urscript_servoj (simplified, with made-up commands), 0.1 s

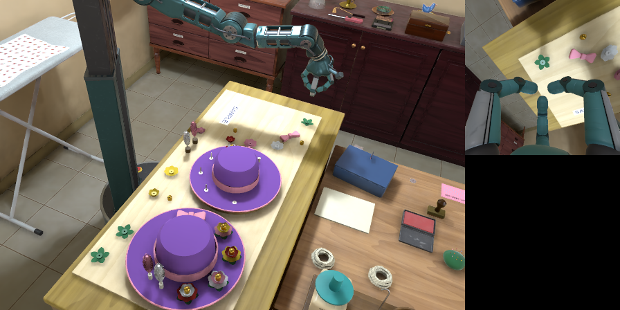R joints 22 68 32 19 -65 151, 700 -218 160, 0 1 -100, -100 -8 0, 19, tips 0 -18 136, 16 9 136, -15 9 136. Torso joints 717. Base. Camera 211 -1465 1001, 11 73 -68, 99 -10 5
servoj([0.3888, 1.1904, 0.5661, 0.3289, -1.1382, 2.6366])
rq_move(222)
set_thumb([0.000, -0.018, 0.136])
set_index([0.016, 0.009, 0.136])
set_middle([-0.015, 0.009, 0.136])
set_torso([0.717])
set_base([0.000, 0.000, 0.0000])

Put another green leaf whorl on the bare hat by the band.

servoj([0.3886, 1.1960, 0.5643, 0.3279, -1.1419, 2.6384])
set_index([0.016, 0.010, 0.136])
set_torso([0.706])
